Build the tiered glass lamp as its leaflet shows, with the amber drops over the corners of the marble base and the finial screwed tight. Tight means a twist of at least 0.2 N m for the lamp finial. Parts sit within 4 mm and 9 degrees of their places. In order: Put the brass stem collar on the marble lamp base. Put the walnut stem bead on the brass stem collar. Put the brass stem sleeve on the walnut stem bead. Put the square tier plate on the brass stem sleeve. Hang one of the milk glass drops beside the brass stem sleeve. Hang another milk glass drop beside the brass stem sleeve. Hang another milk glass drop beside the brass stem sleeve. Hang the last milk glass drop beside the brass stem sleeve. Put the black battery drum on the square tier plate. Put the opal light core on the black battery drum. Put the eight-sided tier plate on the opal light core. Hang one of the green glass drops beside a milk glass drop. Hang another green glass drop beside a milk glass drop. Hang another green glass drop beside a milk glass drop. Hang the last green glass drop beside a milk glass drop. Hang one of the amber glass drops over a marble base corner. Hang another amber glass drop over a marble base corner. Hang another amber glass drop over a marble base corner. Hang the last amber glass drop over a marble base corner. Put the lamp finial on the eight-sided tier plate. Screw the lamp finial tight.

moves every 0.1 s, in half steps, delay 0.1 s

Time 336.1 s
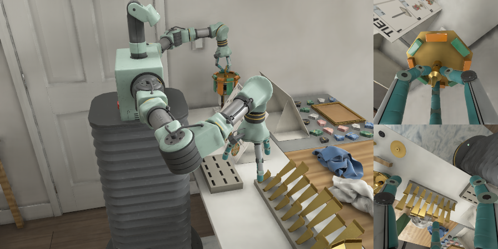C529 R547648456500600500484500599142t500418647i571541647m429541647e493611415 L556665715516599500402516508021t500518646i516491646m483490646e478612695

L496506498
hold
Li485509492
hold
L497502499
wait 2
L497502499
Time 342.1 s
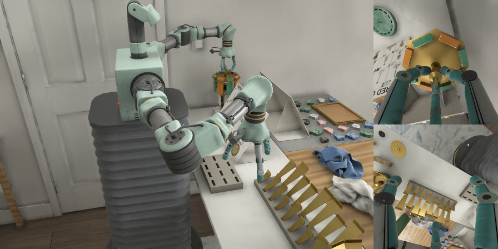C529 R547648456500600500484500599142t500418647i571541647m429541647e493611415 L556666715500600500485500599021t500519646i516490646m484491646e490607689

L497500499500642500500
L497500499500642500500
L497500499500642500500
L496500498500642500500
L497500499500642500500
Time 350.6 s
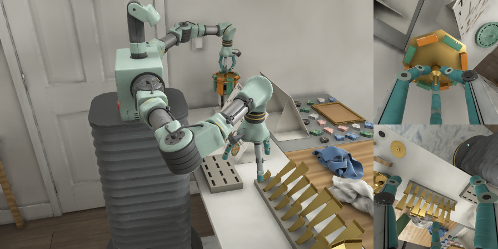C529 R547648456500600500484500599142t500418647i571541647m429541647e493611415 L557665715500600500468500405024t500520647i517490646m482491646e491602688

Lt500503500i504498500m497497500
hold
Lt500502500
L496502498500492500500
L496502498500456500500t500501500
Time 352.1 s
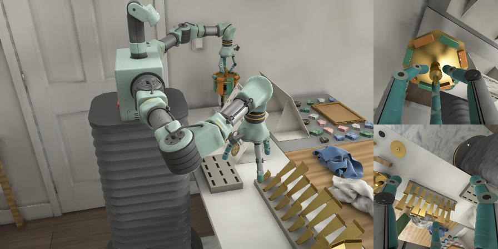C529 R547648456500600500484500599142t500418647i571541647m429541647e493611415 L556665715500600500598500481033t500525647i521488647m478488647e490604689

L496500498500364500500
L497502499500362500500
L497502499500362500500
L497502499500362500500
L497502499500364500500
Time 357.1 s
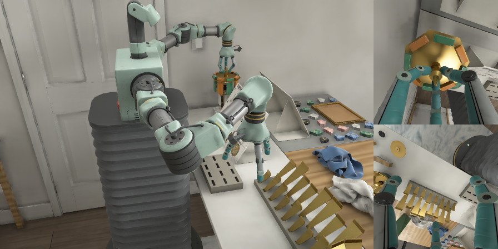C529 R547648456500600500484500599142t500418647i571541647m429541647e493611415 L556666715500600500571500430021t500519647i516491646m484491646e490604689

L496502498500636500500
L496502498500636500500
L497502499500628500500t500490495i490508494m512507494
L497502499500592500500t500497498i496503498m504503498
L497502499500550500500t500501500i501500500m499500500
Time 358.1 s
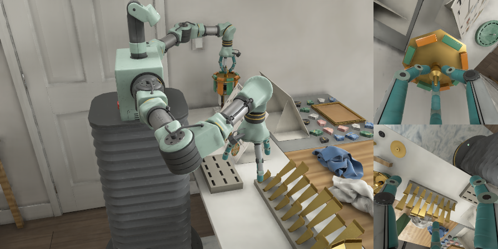C529 R547648456500600500484500599142t500418647i571541647m429541647e493611415 L556666715500600500468500405030t500523647i520489646m480489646e491603689

L497500499500492500500i501499500m499499500
L497500499500454500500i501499500
L497500499500412500500
L497502499500378500500
L497502499500366500500
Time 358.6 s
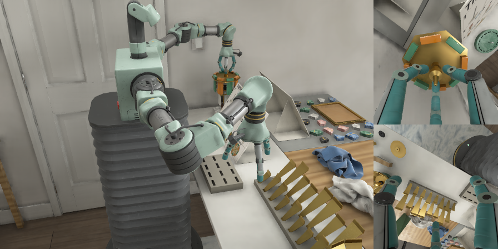C529 R547648456500600500484500599142t500418647i571541647m429541647e493611415 L556666715500600500498500400033t500525647i521487647m479488646e491603689

L497502499500364500500
L497500499500364500500
L496502498500364500500
L496500498500362500500
L496502498500362500500
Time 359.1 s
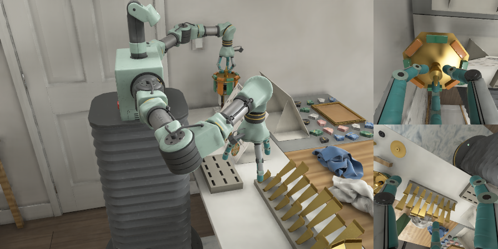C529 R547648456500600500484500599142t500418647i571541647m429541647e493611415 L556666715500600500583500445033t500525647i521487647m479488646e491605689

L497502499500362500500
L497502499500364500500e507498496
L497502499500364500500
L499500498502364499500
L496500498500362500500
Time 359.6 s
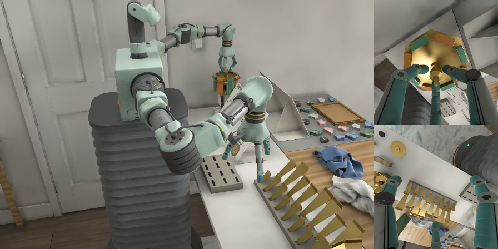C529 R547648456500600500484500599142t500418647i571541647m429541647e493611415 L556666715500600500591500541033t500525647i521487647m479488646e490605689

L496502498500362500500
L497500499500362500500
L497502499500364500500
L497500499500364500500
L497502499500364500500
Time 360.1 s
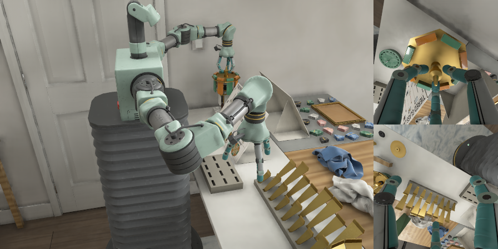C529 R547648456500600500484500599142t500418647i571541647m429541647e493611415 L557666715500600500513500599033t500525647i521487647m479488646e490607689

L497502499500362500500
L497502499500362500500
L496502498500362500500
L497502499500364500500
L496500498500364500500
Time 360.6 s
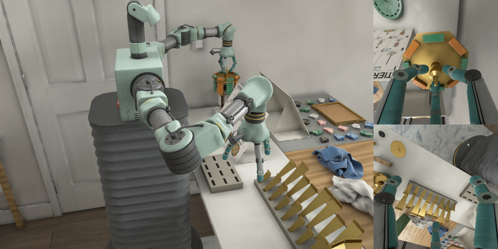C529 R547648456500600500484500599142t500418647i571541647m429541647e493611415 L556666715500600500423500564033t500525647i521487647m479488646e490608689

L497500499500364500500
L496502498500364500500t500496500i496502500m503502500
L497502499500362500500t500495500i496503500m504502500
L499500498500370500500t500495500i496503500m504502500
L497500499500408500500t500495500i496503500m504502500
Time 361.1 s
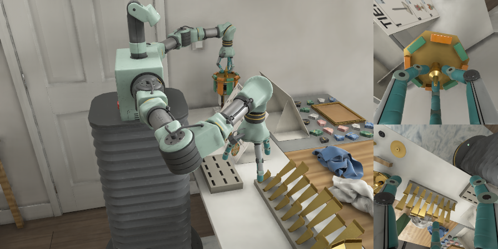C529 R547648456500600500484500599142t500418647i571541647m429541647e493611415 L556666715499600500405499469026t500521647i519489647m481489646e491610689

L497502499500452500500t500499500i495503500m504503500
Lt500498499i498501499m501501499
Lt500493497i492503496m507505496
Lt500488494i486506492m513508492
Lt500486493i482508490m516510491
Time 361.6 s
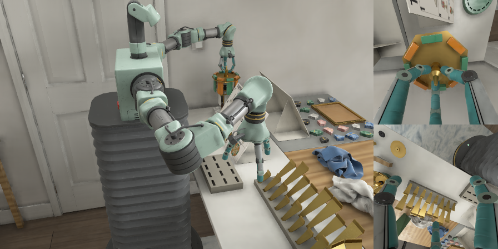C529 R547648456500600500484500599142t500418647i571541647m429541647e493611415 L556666715499600500419499442022t500519647i517491647m483490646e491611689

Li483508491
L497500499500506500500t500484492i480510488m518512489
L497500499500542500500t500475486i470515478m529518479
L497500499500582500500t500471482i465518472m533520473
L497500499499614498500i466518473
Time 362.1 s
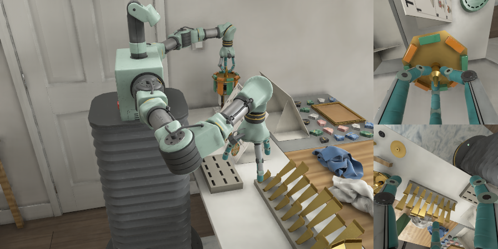C529 R547648456500600500484500599142t500418647i571541647m429541647e493611415 L556666715499600500409499459020t500518646i516492645m484491646e491610689

L497500499499624498500
L497500499499628498500m533520473
L497500499502628499500
L497500499500628500500
L497500499500628500500
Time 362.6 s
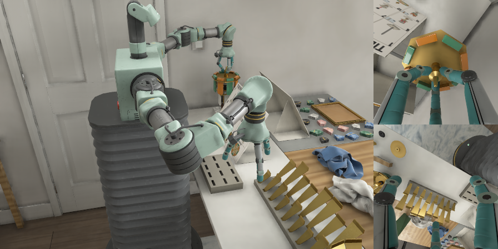C529 R547648456500600500484500599142t500418647i571541647m429541647e493611415 L556666715500600500412499548019t500517646i516491645m484490645e490609689

L499500498500628500500
L499500498500630500500
L499500498500630500500
L499500498500628500500
L499500498500628500500
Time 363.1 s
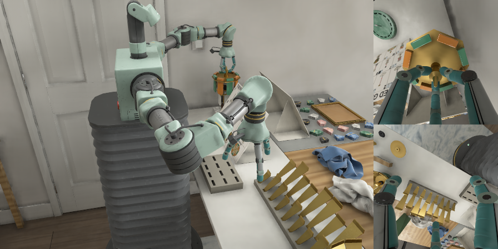C529 R547648456500600500484500599142t500418647i571541647m429541647e493611415 L556666715500600500488499599019t500517646i516491645m484490645e490607689

L498500497500628500500
L498500497500628500500
L498500497500628500500t500475485i469517476m532519476
L498500497500628500500t500474484i468518475m533519475
L498500497500626500500t500472483i467519474m534520473
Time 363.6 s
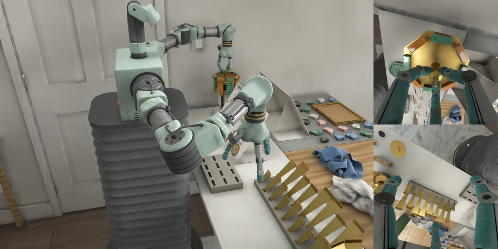C529 R547648456500600500484500599142t500418647i571541647m429541647e493611415 L556666715500600501573500568020t500517646i515491645m484491646e490606689

L498500497500604500500t500477487i472516480m529517479
L498500497500580500500i473516481m529516480
L498500497500560500500t500475485i470518477m532517476
L498500497500554500500t500472483i468520474m535519473
L498500497500552500500m536518472
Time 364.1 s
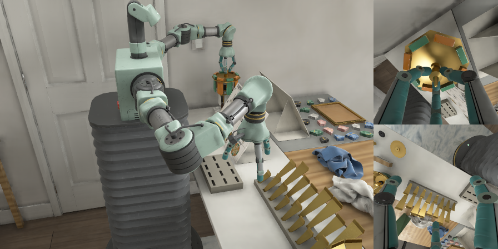C529 R547648456500600500484500599142t500418647i571541647m429541647e493611415 L557666715500600500599500514020t500517646i514490645m483491646e490605689

L495500496500550500500
L495500496500550500500m535518473
L495500496500550500500
L495500496500540500500
L495500496500530500500
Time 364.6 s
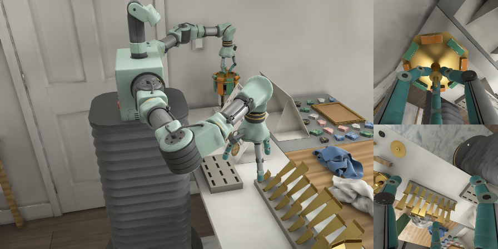C529 R547648456500600500484500599142t500418647i571541647m429541647e493611415 L557666715500600500598500478019t500517646i514490645m483492646e490605689

L495500496500520500500
L495500496500518500500i469521474m536517473
L495500496500518500500
L495500496500518500500
L495500496500516500500
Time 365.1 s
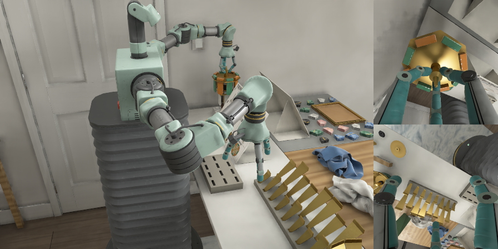C529 R547648456500600500484500599142t500418647i571541647m429541647e493611415 L557666715500600500593499464019t500517646i514490645m483492646e490604689

L495500496500516500500
L495500496500516500500
L495500496500518500500t499472483m537516472
L495500496500518500500
L496500498500520500500
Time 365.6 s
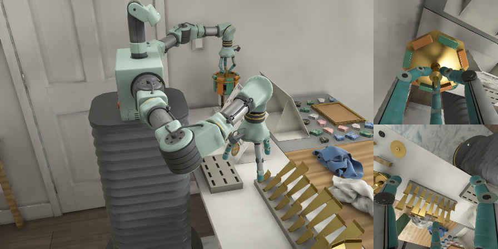C529 R547648456500600500484500599142t500418647i571541647m429541647e493611415 L557666715500600500588499453019t500517646i514490645m483491646e490604689

L496500498500528500500
L496500498500538500500
L495500496500548500500t499472483i469522474m537516472
L496500498500550500500
L496500498502552499500
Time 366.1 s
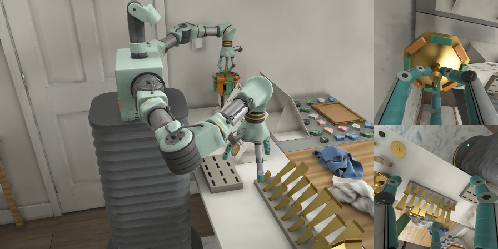C529 R547648456500600500484500599142t500418647i571541647m429541647e493611415 L557666715500600499570499429019t500517646i514490645m483491646e491604689

L494500499502550499500
L494500499502542499500
L494500499500530500500
L494500499500522500500
L494500499500518500500t499472483i470523474m537515472
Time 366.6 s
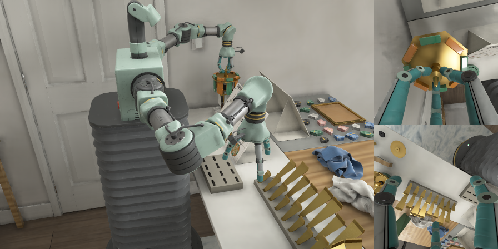C529 R547648456500600500484500599142t500418647i571541647m429541647e493611415 L557666715500600500550499413019t500517646i514490645m483491646e490604689

L494500499500518500500
L494500499500518500500
L494500499500518500500
L494500499500516500500
L494500499500516500500
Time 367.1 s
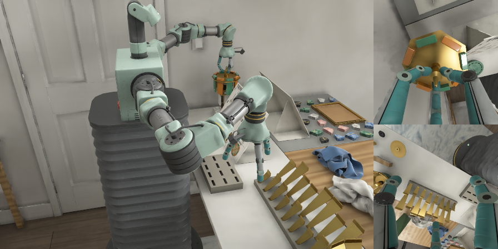C529 R547648456500600500484500599142t500418647i571541647m429541647e493611415 L557666715500600499540499408019t500517646i515491645m483491646e491604689

L494500499500518500500t499472483m538514472
L494500499500518500500t499472483i470523474
L494500499500520500500t499472483
L496500498500500500500t499472483
Lt499472483
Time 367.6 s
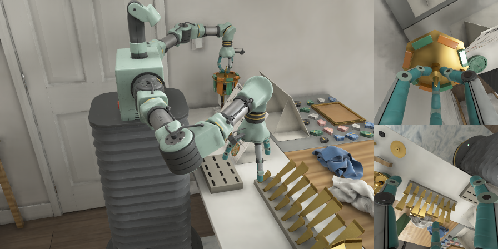C529 R547648456500600500484500599142t500418647i571541647m429541647e493611415 L557666715500600499529499404019t500517646i515491645m483491646e491604689

Lt499472483
Lt499473483m537515471
Lt499473483
Lt499474484i470520476m536517473
Lt499487494i484512491m519508490
Lt500501500i500500501m500500501
Lt500502500i501499500m499499500
Lt500502500i502499500m498498500
